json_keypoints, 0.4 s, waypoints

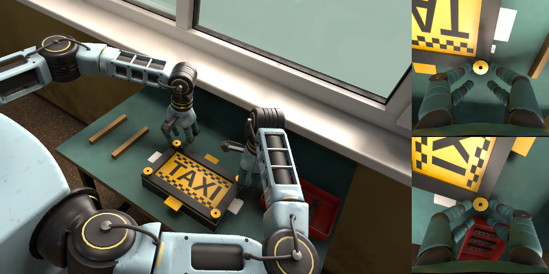R 486 -307 79, 0 0 -100, 93 36 0, 25, tips 18 -21 131, 19 21 131, -19 20 131, -19 -19 131. L 497 -65 77, 0 0 -100, -14 99 0, 26, tips 19 21 131, 19 -21 131, -19 -20 131, -19 21 131. Base. Camera -11 -420 731, 62 32 -72, 55 -83 10
{"right": {"points": [485.9, -307.3, 198.8, 464.5, -315.2, 78.8, 507.0, -299.1, 78.8], "thumb": [18.3, -20.5, 131.1], "index": [18.6, 21.1, 131.2], "middle": [-18.6, 20.5, 131.2], "ring": [-18.6, -19.4, 131.4]}, "left": {"points": [496.8, -65.2, 197.3, 493.3, -42.7, 77.3, 499.7, -87.8, 77.3], "thumb": [19.0, 20.8, 131.1], "index": [18.6, -21.0, 131.0], "middle": [-18.6, -20.5, 131.0], "ring": [-18.6, 20.9, 130.9]}, "base": [0.0, 0.0, 0.000]}

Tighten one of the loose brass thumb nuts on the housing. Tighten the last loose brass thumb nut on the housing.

{"right": {"points": [471.8, -306.3, 198.7, 460.8, -300.9, 78.8, 482.4, -310.9, 78.7], "thumb": [18.3, 9.3, 115.7], "index": [18.6, -20.9, 104.5], "middle": [-18.6, -21.9, 104.4], "ring": [-18.6, 22.9, 103.6]}, "left": {"points": [492.7, -79.0, 198.0, 499.9, -69.5, 78.0, 485.2, -88.5, 78.0], "thumb": [18.1, -3.0, 119.8], "index": [18.6, 14.1, 112.3], "middle": [-18.6, 14.2, 112.3], "ring": [-18.6, -13.9, 112.2]}, "base": [0.0, -0.1, 0.000]}
